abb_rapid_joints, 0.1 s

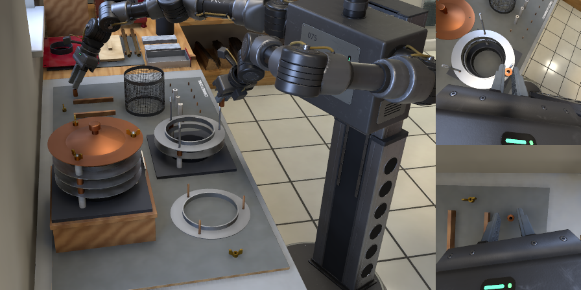R joints 87 68 -118 36 -36 30 -94, 528 -815 63, 50 -8 -86, -15 -99 0, 34. L joints 105 -5 -96 113 -41 -6 -66, 332 -202 216, -7 -64 -77, -99 11 -1, 14. Torso joints 724. Base. Camera 1291 1017 1019, -52 -67 -53, -80 60 3
T_ROB_R: MoveAbsJ [86.7,68.3,-117.8,36.3,-36.4,29.5,-93.6], vmax, fine, tool0;
T_ROB_R: g_MoveTo 34.2;
T_ROB_L: MoveAbsJ [104.6,-5.2,-96.0,113.1,-41.0,-5.9,-66.4], vmax, fine, tool0;
T_ROB_L: g_MoveTo 14.5;
Set_torso [724.3];
Set_base [0.0,0.0,0.0];

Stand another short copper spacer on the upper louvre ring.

T_ROB_R: MoveAbsJ [86.7,68.3,-117.8,36.4,-36.4,29.4,-93.6], vmax, fine, tool0;
T_ROB_L: MoveAbsJ [103.3,-6.3,-96.4,113.0,-40.2,-6.1,-68.3], vmax, fine, tool0;
T_ROB_L: g_MoveTo 0.0;
